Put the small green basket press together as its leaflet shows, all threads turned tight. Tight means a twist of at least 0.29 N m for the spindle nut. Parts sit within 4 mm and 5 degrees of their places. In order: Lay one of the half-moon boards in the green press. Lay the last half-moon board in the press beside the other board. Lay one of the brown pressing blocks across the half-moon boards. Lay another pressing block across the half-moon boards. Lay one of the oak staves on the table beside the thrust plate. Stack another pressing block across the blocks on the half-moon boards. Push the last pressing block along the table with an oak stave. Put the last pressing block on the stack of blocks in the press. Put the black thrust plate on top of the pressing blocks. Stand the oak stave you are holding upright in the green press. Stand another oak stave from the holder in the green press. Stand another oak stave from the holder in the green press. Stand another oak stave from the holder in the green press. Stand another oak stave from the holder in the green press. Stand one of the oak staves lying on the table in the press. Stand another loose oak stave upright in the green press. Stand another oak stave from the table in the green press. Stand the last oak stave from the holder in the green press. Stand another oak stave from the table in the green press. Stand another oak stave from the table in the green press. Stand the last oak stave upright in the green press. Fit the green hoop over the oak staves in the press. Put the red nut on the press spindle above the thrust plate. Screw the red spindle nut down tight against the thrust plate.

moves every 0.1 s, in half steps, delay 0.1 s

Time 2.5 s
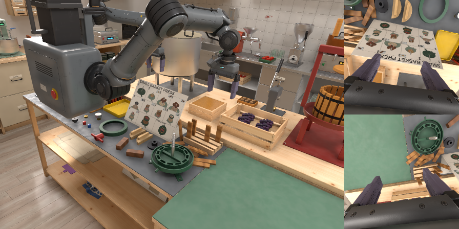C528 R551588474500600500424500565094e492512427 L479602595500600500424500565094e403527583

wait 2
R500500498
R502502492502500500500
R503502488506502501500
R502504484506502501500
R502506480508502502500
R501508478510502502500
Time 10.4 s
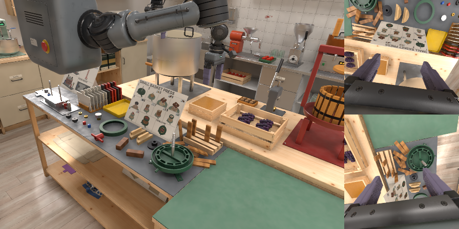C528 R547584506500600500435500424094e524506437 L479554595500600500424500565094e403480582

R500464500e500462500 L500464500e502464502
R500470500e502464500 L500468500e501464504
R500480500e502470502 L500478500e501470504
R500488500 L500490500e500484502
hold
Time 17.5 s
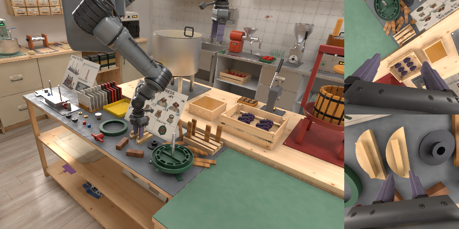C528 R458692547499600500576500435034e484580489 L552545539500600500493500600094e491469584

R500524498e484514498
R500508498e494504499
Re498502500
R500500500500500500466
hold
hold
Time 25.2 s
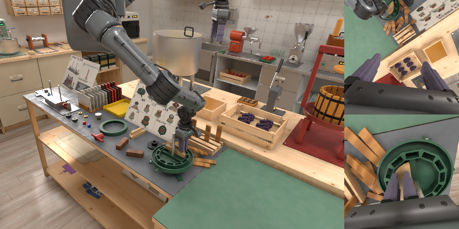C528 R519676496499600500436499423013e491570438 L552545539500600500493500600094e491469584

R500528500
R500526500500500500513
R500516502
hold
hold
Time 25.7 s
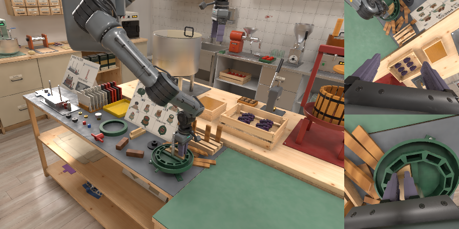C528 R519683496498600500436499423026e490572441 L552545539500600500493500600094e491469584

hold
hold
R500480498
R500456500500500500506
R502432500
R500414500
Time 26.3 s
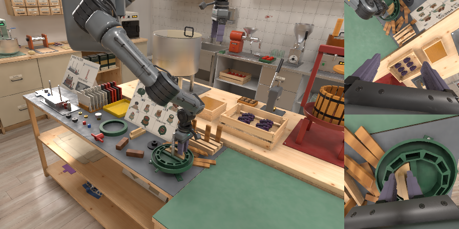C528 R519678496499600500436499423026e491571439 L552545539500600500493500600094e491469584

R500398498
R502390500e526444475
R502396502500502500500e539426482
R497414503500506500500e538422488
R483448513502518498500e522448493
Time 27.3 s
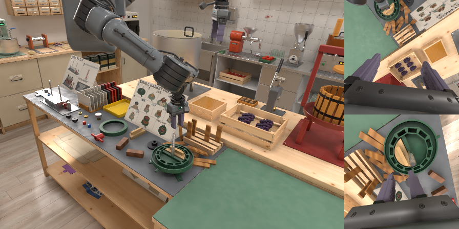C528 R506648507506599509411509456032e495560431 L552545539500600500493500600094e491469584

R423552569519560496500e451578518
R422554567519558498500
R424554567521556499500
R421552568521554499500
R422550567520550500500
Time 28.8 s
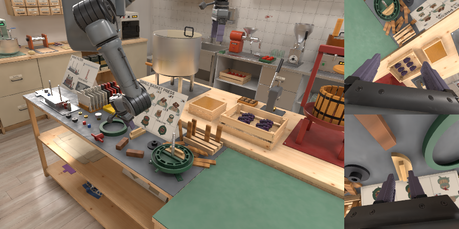C528 R446681559528591532425500566032e465596465 L552545539500600500493500600094e491469584

hold
R511530513e494502517
R523558526e484508535
R521556527
R515542518
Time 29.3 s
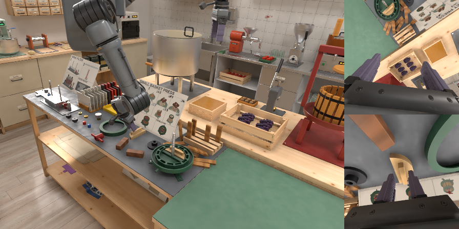C528 R448688562528591532425500566032e464597470 L552545539500600500493500600094e491469584

R507524506
hold
hold
R502500500500500500468
hold
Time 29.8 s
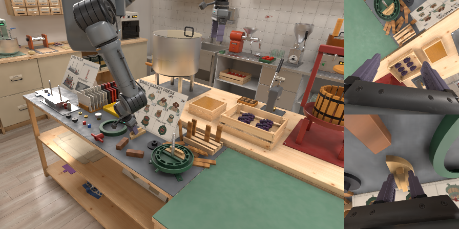C528 R450694564528591532425500566032e461598473 L552545539500600500493500600094e491469584

hold
hold
hold
hold
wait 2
R500478500
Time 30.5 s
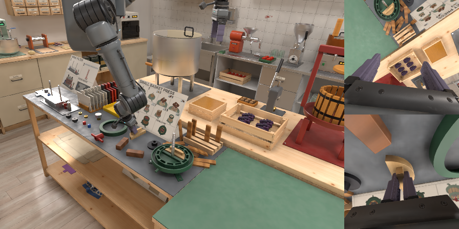C528 R450694564528591532425500566013e461598473 L552545539500600500493500600094e491469584

R500458498500498500500
R506448481496486501500
R513442460491472502500
R524442431491462502500e549470417
R530448410491456502500e551458401
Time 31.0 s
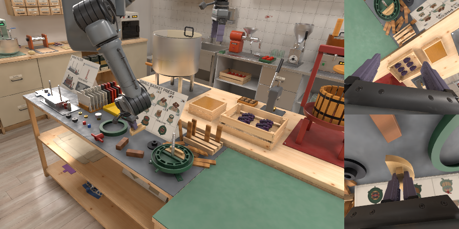C528 R452683559524592532418501557013e467595464 L552545539500600500493500600094e491469584

R537454400491450502500e545452397
R539460398491448504500e542444403
R542464397493446505500e544432412
R544468395495444505500e543422417
R546472395497444505500e535420424
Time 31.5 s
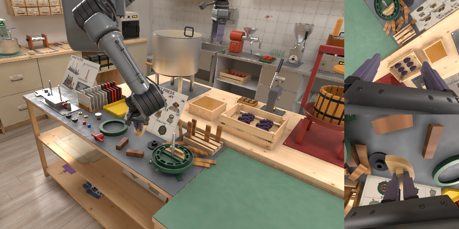C528 R462670533506595532401502513013e480580437 L552545539500600500493500600094e491469584

R548476396499444506500e528418428
R552480395503444505500e519420435
R556484398505444505500
R563490401505446505500
R568496409507450506500
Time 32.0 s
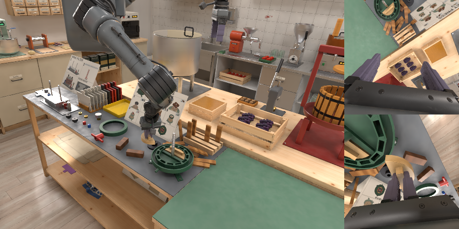C528 R476663504485594530408499460013e487559418 L552545539500600500493500600094e491469584

R575508420507456504500
R580520434507462504500
R578532462507468504500
R569538487506476501500
R539526499502488500500
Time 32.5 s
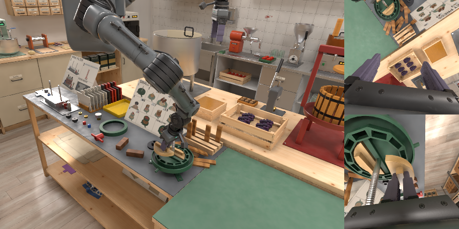C528 R497667485469591528431499427013e492551419 L552545539500600500493500600094e491469584

hold
hold
hold
R506510510
R511520515e511510525
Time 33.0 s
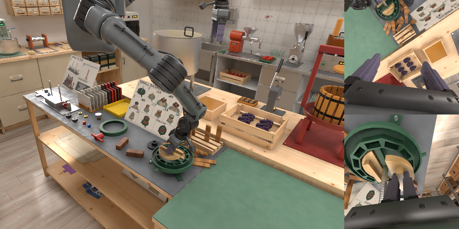C528 R503670484468591527435500424013e495554424 L552545539500600500493500600094e491469584

R509522514e507510522
R507520506e504512517
R502522500e501512513
R502526500e497512512
R502528500
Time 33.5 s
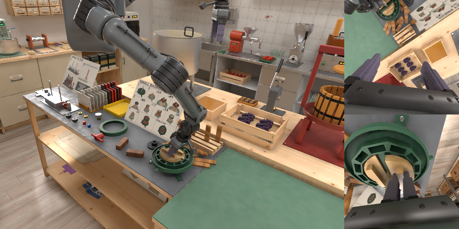C528 R504676487468591527435500424013e496556429 L552545539500600500493500600094e491469584

R500528502500500500513
R500516500
hold
R500502500
hold
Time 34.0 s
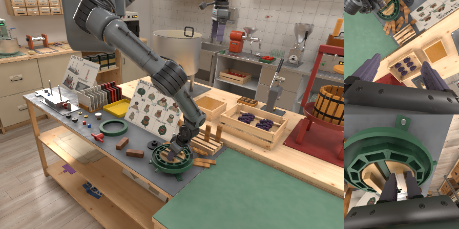C528 R505681487468591527435500424026e496560432 L552545539500600500493500600094e491469584

hold
hold
R500480500
R498460498500500500522
R490456492500498498500
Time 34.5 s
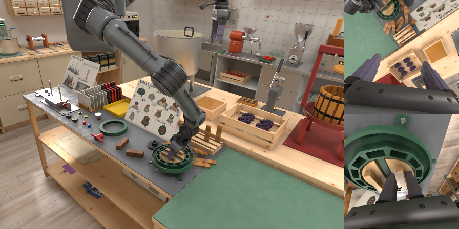C528 R504677487468591527435500424026e496557429 L552545539500600500493500600094e491469584

R473462484500496498500
R448470474498492500500
R431476468496486499500
R411484476495480497500e483482465
R402490488493476494500e488490479
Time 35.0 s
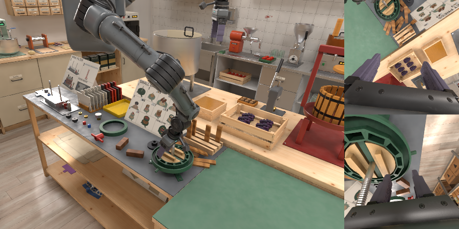C528 R492670481468592522442499418048e492552420 L552545539500600500493500600094e491469584

R410500507495474493500
R423512524495472493500
R436524547495472493500
R452534569498472491500
R469542583498474491500
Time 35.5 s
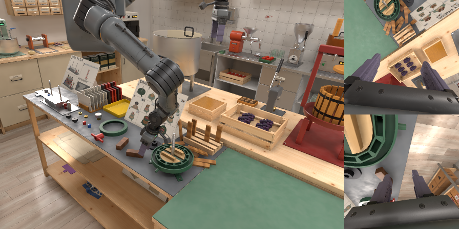C528 R469674490471595509468499405048e493559427 L552545539500600500493500600094e491469584

R483548593499476494500e523552608
R498546590501482494500e516542604
R508540574499488496500
R509524541498494498500
R503506515
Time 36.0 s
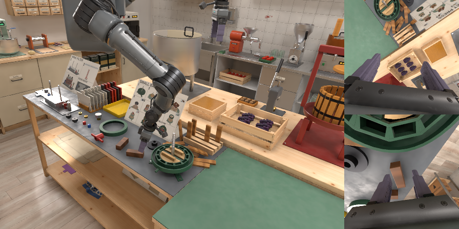C528 R467685510474596504483500402048e496569451 L552545539500600500493500600094e491469584

hold
hold
R496534507502500498500
R491564512502500498479
R483562513
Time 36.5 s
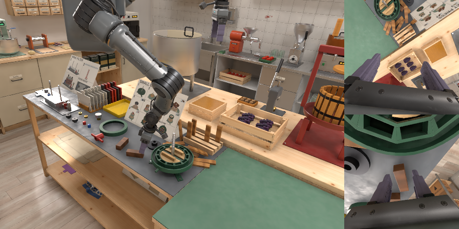C528 R466692512475597505483501402048e494573454 L552545539500600500493500600094e491469584

R490546506
R496524499
R498506500
hold
R500500500500500500490
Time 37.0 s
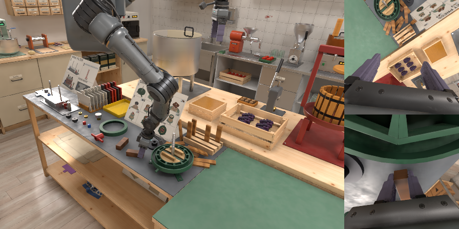C528 R465698512475597505482501402029e491577457 L552545539500600500493500600094e491469584

R500500500500500500490
R500500500500500500490
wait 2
R500482500
R502464500500498500500
R511446498500488500500
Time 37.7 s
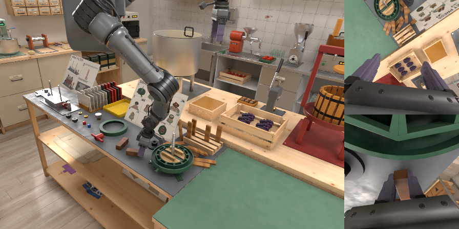C528 R465695512475597505483501402029e491576456 L552545539500600500493500600094e491469584

R521434497500476498500
R544432494499460496500e548442513
R565434492499444496500
R580440491498434498500
R585450488498430500500e533444534
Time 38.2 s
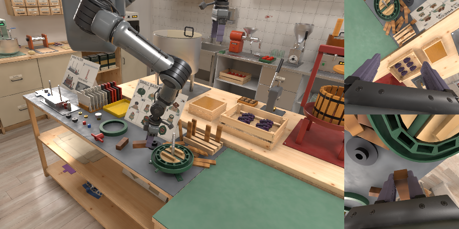C528 R477678511478598497520501402029e502563457 L552545539500600500493500600094e491470584

R590460489498430502500e522460531
R597468489497434503500e514474528
R590484491497444503500e510482531
R576498492497458503500
R542502495498478502500
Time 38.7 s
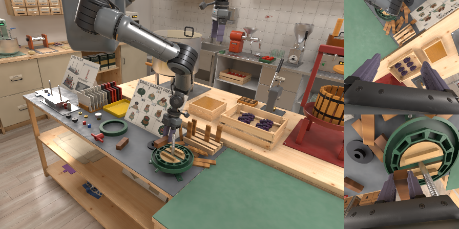C528 R501670508482597482572501430029e508552466 L552545539500600500493500600094e491469584

R515500497500494500500
hold
R500500500500500500500
R500502500
R505510495e495514495
R510520492500498498500e490524490
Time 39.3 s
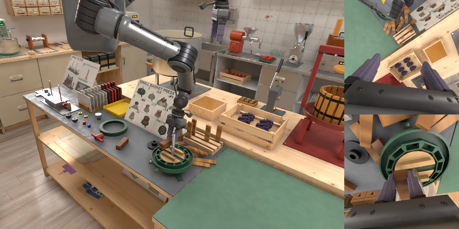C528 R505670508483597481576501435029e508551469 L552545539500600500493500600094e491469584

R510522492e490520492
R505518495500500498500
R505518497
R502518498500500500513
R500510500
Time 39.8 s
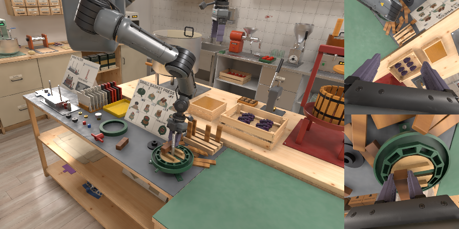C528 R507675506484597481576500436029e506556468 L552545539500600500493500600094e491469584

R500504500
hold
hold
hold
hold
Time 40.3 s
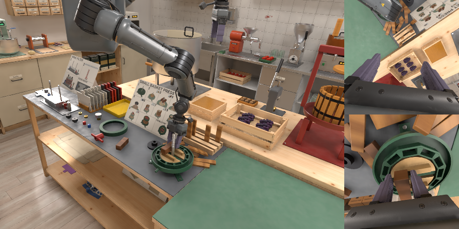C528 R507677506484597481577500436042e506557469 L552545539500600500493500600094e491469584

hold
R500478500
R501458504500500500506
R502454517502500498500
R499462533504498499500
R483472547507494497500
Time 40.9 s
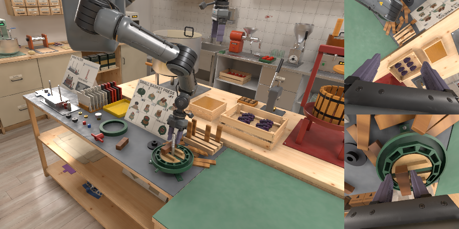C528 R507669508485597482577500436042e508553466 L552545539500600500493500600094e491469584

R465484558512492494500
R435500551516490493500
R411514540520486492500
R395524528523484489500
R388530516523484487500
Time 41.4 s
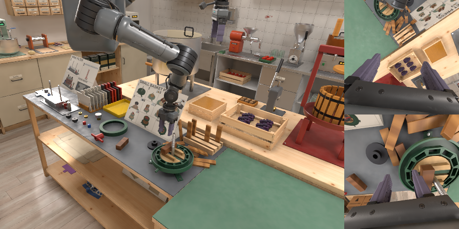C528 R494667521491599493582503443048e507554466 L552545539500600500493500600094e491469584

R385534509521486486500
R384536505519486488500e462560469
R385536503519486488500e443574454
R385536499517488489500e430578447
R385534501514490491500e428572457
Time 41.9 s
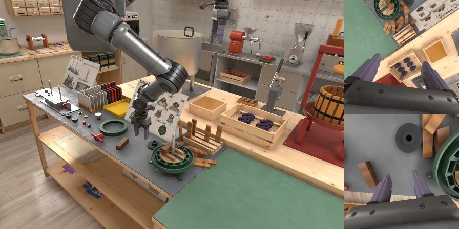C528 R462676523503599513590503457048e497570457 L552545539500600500493500600094e491469584

R387534503512492490500e428566472
R396530507510494492500e431558487
R412524509508494494500e442544501
R451512508e468524507
hold
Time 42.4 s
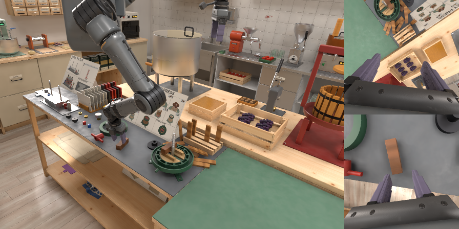C528 R431685524509597523593500464048e477588451 L552545539500600500493500600094e491469584

R502502500
R500500500
hold
hold
R506532512e475516501
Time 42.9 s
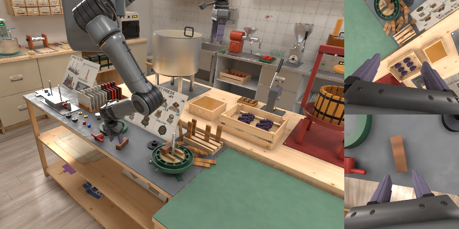C528 R431685525510597524593500464048e477588451 L552545539500600500493500600094e491469584

R510564521500500500479e459526509
R506562520e461526512
R505544513e468520505
R503524505e482510500
hold
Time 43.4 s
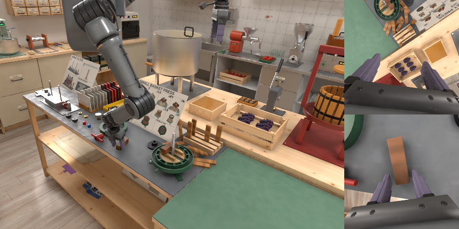C528 R432698529509597524593500464042e468594453 L552545539500600500493500600094e491469584

R502500500
R500500498500500500490
R500500500500500500490
R500500500500500500490
hold
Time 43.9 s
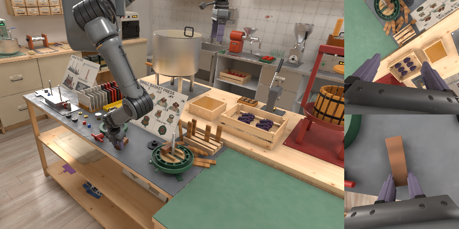C528 R433698529509597524593500464029e468593453 L552545539500600500493500600094e491469584

hold
R500480500
R502458498500502500500
R517442489500504500500
R533430479500506500500
R556426468500508500500
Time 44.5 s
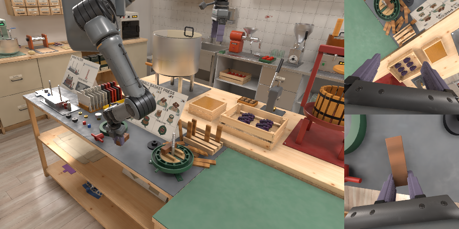C528 R435688527510597524592500462029e471591449 L552545539500600500493500600094e491469584

R571426458500508500500
R578428454500508500500
R580432452500510500500
R583436451500510500500
R585436449500510500500
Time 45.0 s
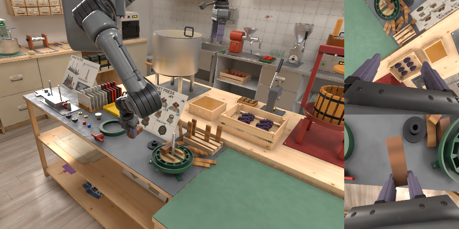C528 R458666514512597523589500453029e477575424 L552545539500600500493500600094e491469584

R587438448500510500500
R587442448500510500500
R587444448498512500500
R587446448498512500500
R589446448500510500500
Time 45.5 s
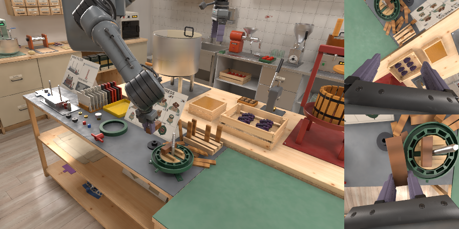C528 R482650499514597521583500444029e478559410 L552545539500600500493500600094e491469584

R590450446500510500500
R590456446500510500500
R585464449500510500500
R571480458500510500500
R552502469500508500500
